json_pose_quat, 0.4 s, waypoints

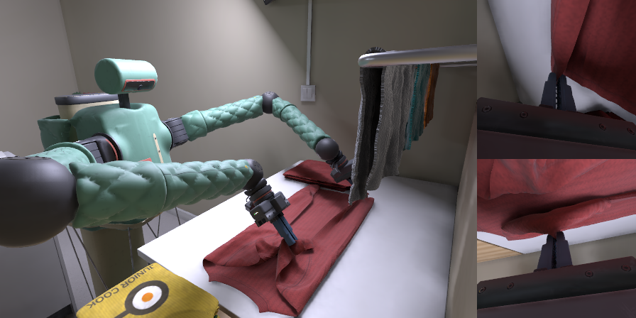R 735 -165 873, 64 -19 -75, 29 96 0, 3. L 917 293 849, 66 2 -75, -70 38 -61, 4. Base. Camera 861 -779 1285, -38 88 -29, 92 39 -4
{"right": {"position": [0.735, -0.165, 0.873], "rotation": [0.353, 0.136, 0.924, -0.052], "gripper": 0.003}, "left": {"position": [0.917, 0.293, 0.849], "rotation": [0.299, -0.524, 0.775, -0.190], "gripper": 0.004}, "base": [0.000, 0.000, 0.000]}

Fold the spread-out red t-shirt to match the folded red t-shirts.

{"right": {"position": [0.723, -0.161, 0.858], "rotation": [0.362, 0.134, 0.921, -0.052], "gripper": 0.000}, "left": {"position": [0.912, 0.295, 0.843], "rotation": [0.300, -0.521, 0.774, -0.200], "gripper": 0.001}}
